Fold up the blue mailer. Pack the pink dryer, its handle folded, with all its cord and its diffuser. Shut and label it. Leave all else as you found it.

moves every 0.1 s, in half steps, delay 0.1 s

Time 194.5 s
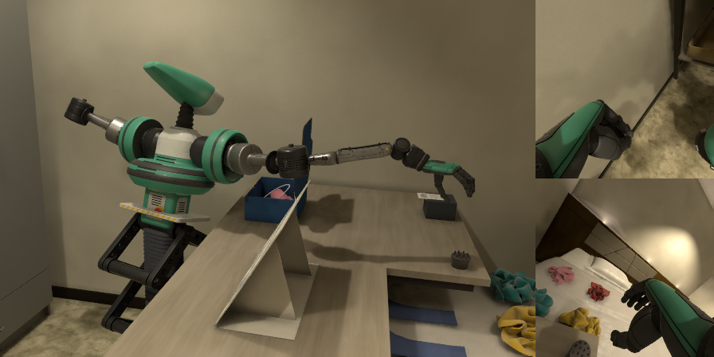C516 R643617613542588479581453464050t515514624i521579626m504580626r487580621l472582609e519599634 L377679823483595474449469420000t514458623i522449626m504450626r488449622l473447609e313584772

R497516497e500530508 Le518502488
hold
R499498498 L500496502502500499500
L498500500
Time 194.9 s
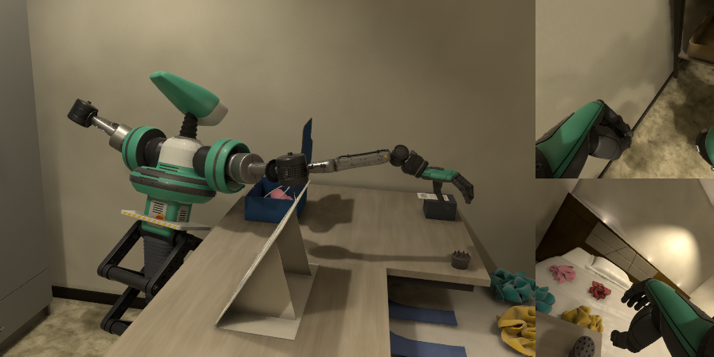C516 R643619613543588480580453463050t515514624i521579626m504580626r487580621l472582609e519603635 L377681824483595474449469420000t514458623i522449626m504450626r488449622l473447609e316584770

hold
hold
R506534500t500498500i500502500m500502500r500502500l500502500
R511566497501500502500t500492500i500508500m500508500r500508500l500508500
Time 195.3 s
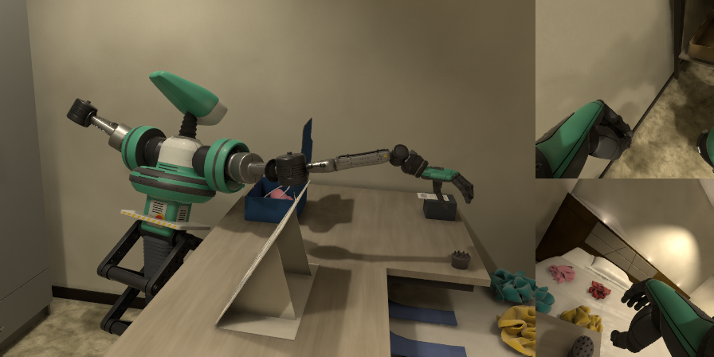C516 R643619612543588480580453463050t515514624i521579626m504580626r487580621l472582609e519603635 L377681824483595475449470420000t514458623i522449626m504450626r488449622l473447609e315584770

R514584495t500487500i500513500m500513500r500513500l500512498
R514584495501500502500t500483500i500516500m500516500r500516500l500514496
R512584495501500504500
R511578497
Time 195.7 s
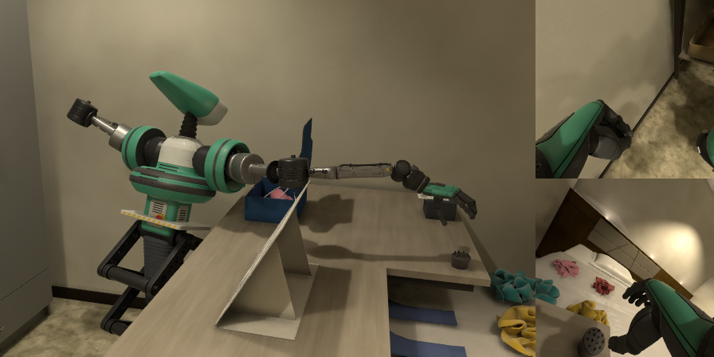C516 R645636611541589481581455463080t515499625i521595626m504594626r487595622l472596607e522607637 L377681823483595475449470420000t514458623i522449626m504450626r488449622l473447609e315584770

R507550498
Rm500501500
hold
hold
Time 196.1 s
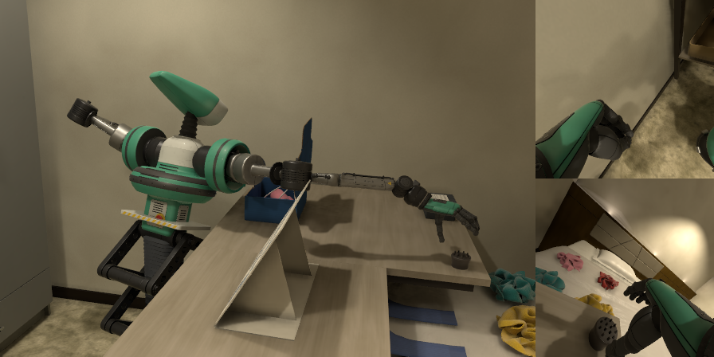C516 R646645611540590482582456463087t515495624i521598626m504598626r487598621l472598606e523609638 L377681824483595475449470420000t514458623i522449626m504450626r488449622l473447609e315584770

hold
hold
R501502502
hold
hold
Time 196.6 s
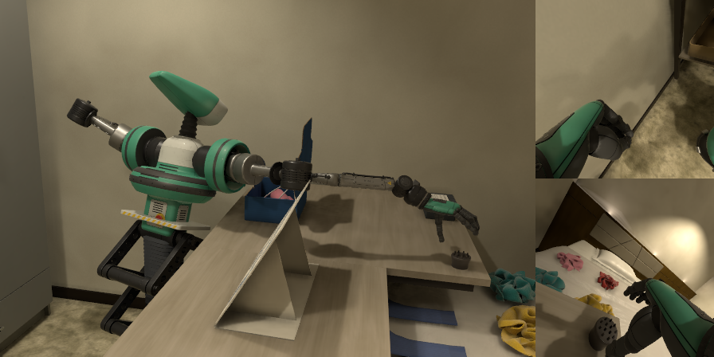C516 R647645611540590482582456463088t515495624i521598626m504598626r487598621l472598606e523609638 L377681824483595475449470420000t514458623i522449626m504450626r488449622l473447609e315584770

hold
R503518497t500502500i500499500m500498500r500499500l500499500
R506536493501500502500t500505501m500499500
R508546494t500501500m500499500
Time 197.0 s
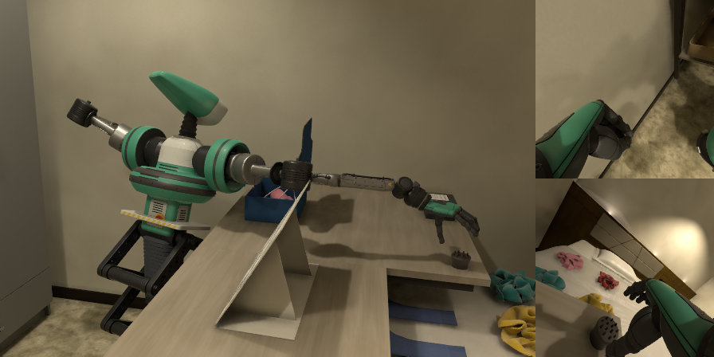C516 R647648610540590482582456463085t515497625i521597626m504597626r487598621l473595607e524610639 L377681824483595475449470420000t514458623i522449626m504450626r488449622l473447609e315584770

R505544495t500505501i500498500m500499500
R505540497t500511501i500495501m500497500
R505538497t501500500i500501500m500500499
R504536499t500504500i500498500m500498500
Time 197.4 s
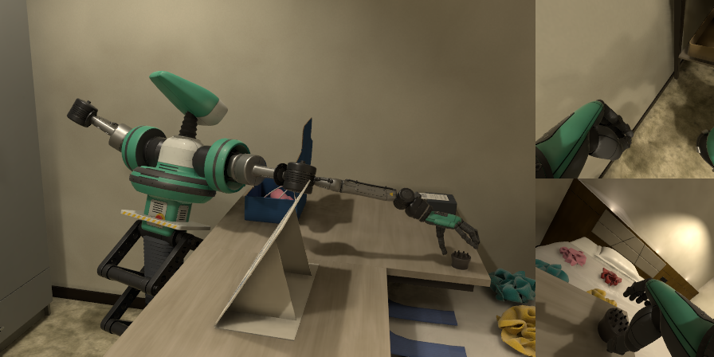C516 R648657610539590482582457463075t515505626i521594626m504595625r487597621l473594607e527612641 L377681824483595475449470420000t514458623i522449626m504450626r488449622l473447609e315584770

R502534499500502502500t500493499i500503499m500501500
R502522499t500495499
R500508498
hold
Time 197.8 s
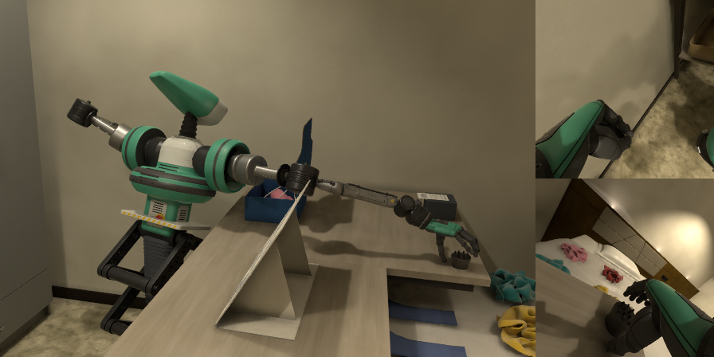C516 R649661609538591482582458462081t515500625i521596625m504596625r487597621l473594607e528614643 L377681824483595475449470420000t514458623i522449626m504450626r488449622l473447609e315584770

Rt500496499
hold
R500502500t500503499i500494500m500495500r500494500l499494502
R500506500t500509500i500489500m500489500r500488500l499488502
R500508500t500512500i500488500m500488500r500487500l499487501
R502508500t500513500i500488500m500488500r500487500
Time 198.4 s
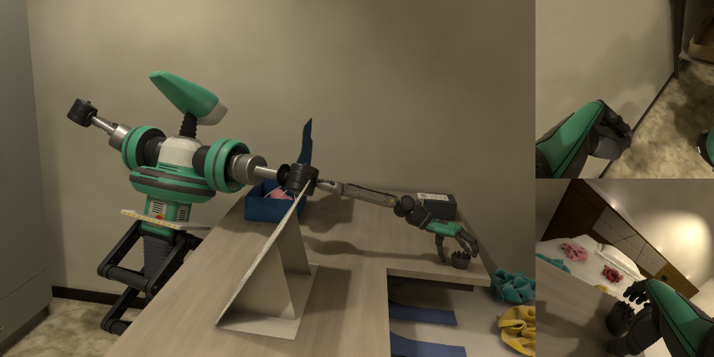C516 R648662609538591482582458462065t515506624i521587625m504587625r487587621l473582610e528614643 L377681824483595474449470420000t514458623i522449626m504450626r488449622l473447609e315584770

R502508499t500511500i500488500m500488500r500488500l500492499
Rt500510500i500501500m500501500r500488500l500496500
R500508500t500505500i500502500r500490500l500495500
R500510500t500511498i500493499m500496499r500501500l500503500
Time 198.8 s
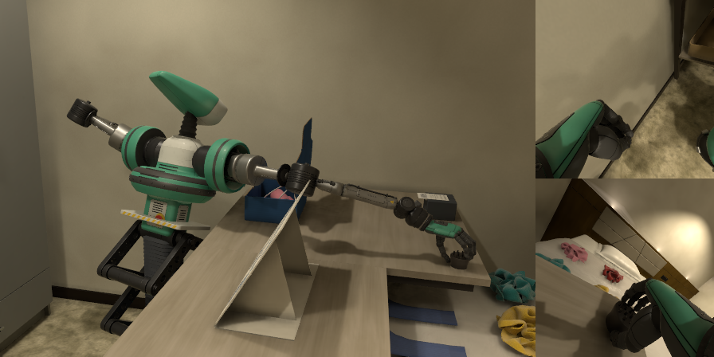C516 R649662609539590482582457462054t516515625i521584625m504585626r487575622l473575609e529614644 L376681824483595474449470420000t514458623i522449626m504450626r488449622l473447609e315584770

Rt501523495i499482498m500488498
Rt502534490i499476496m501485497r501499500
Ri499478496r501494499
Rt502534490i499476496m501484497l500498500
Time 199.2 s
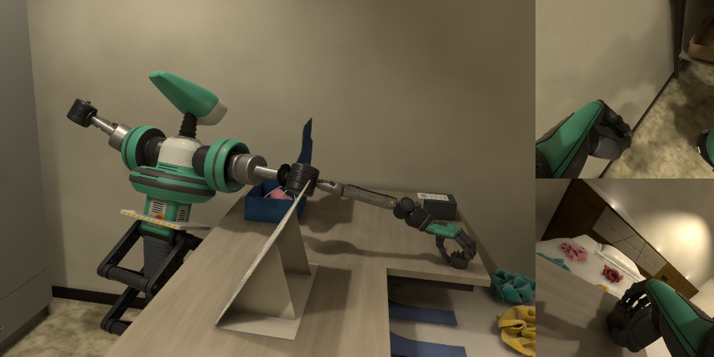C516 R649663609539590482582457462050t516517624i521581625m504583625r487576621l473576609e529614644 L376681824483595474449470420000t514458623i522449626m504450626r488449622l473447609e315584770

Rr501494499
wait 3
R500498500
R500488500
R500480500
R498476501t501534490i499481497m500487498r500495499
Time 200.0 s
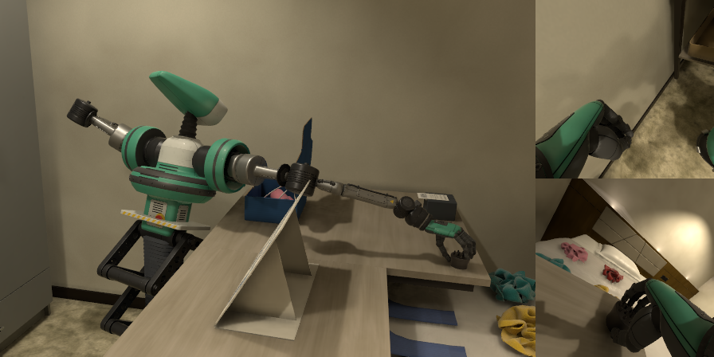C516 R649661609538591482582458462047t516517624i521578625m504581625r487574621l473576609e528613643 L377681824483595475449470420000t514458623i522449626m504450626r488449622l473447609e316584770

R498474501
R498476500
R498484500
hold
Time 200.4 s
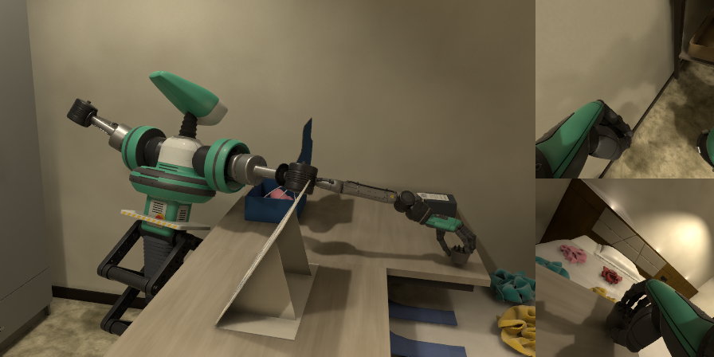C516 R648657610538591482582458462047t516517624i521578626m503581626r487574621l473576609e527612642 L377681824483595475449470420000t514458623i522449626m504450626r488449622l473447609e315584770

hold
hold
R495464503500500498500
R488428505
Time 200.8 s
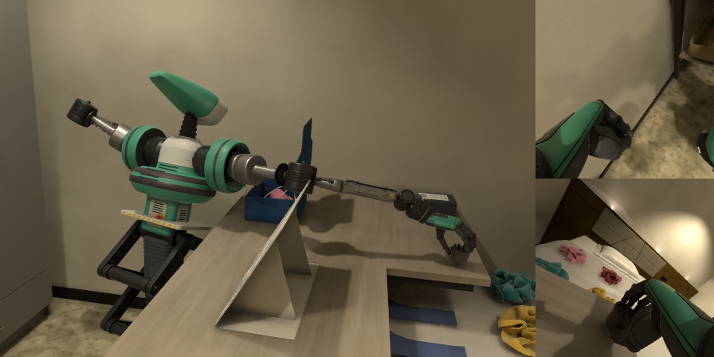C516 R648656610538591482582458462047t516517624i521578626m503581626r487574621l473576609e526611641 L377681824483595475449470420000t514458623i522449626m504450626r488449622l473447609e315584770

R482406506499500496500
R482408508
R484410506499500496500t500534489i500481496m501487497
R484410506
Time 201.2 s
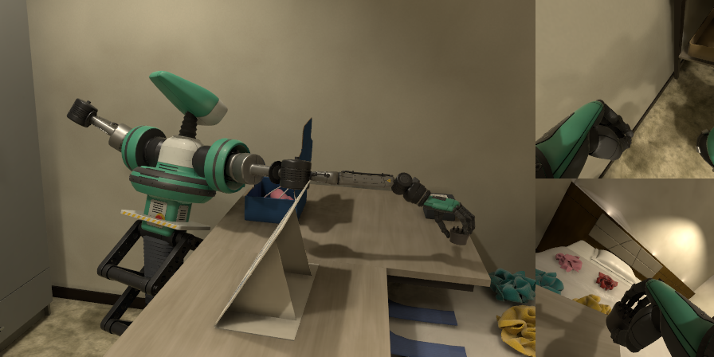C516 R645638611540590481581456462047t516517624i521578626m503581626r487574621l473576609e521606636 L377681824483595475449470420000t514458623i522449626m504450626r488449622l473447609e315584770

R484410506499500498500
R484414506499500498500
R490444506
hold
